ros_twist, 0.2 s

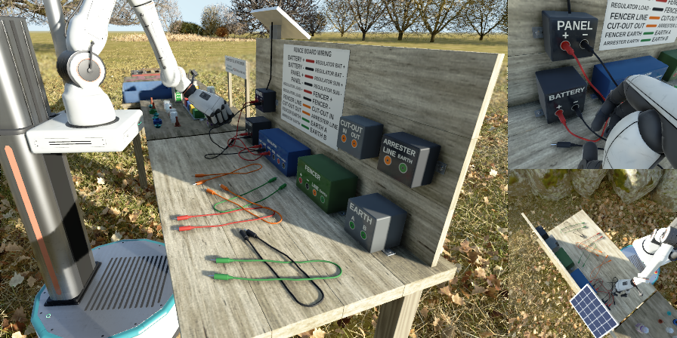R 500 282 103, 25 36 -90, 86 -50 4, 8, tips 24 45 154, 25 89 157, 9 61 105, -14 57 94, -30 56 84. Base. Camera 548 -1085 495, 7 91 -42, 100 -7 0

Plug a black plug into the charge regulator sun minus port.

twist: {linear: {x: 0.054, y: -0.059, z: -0.079}, angular: {x: -0.01, y: 0.02, z: 0.35}}
gripper: {position: 0.008}
thumb: {thumb_x: 0.000, thumb_y: 0.000, thumb_z: 0.000}
index: {index_x: 0.000, index_y: 0.000, index_z: 0.000}
middle: {middle_x: 0.000, middle_y: 0.000, middle_z: 0.000}
ring: {ring_x: 0.000, ring_y: 0.000, ring_z: 0.000}
little: {little_x: 0.000, little_y: 0.000, little_z: 0.000}
cmd_vel: {linear: {x: 0.000, y: 0.000}, angular: {z: 0.00}}
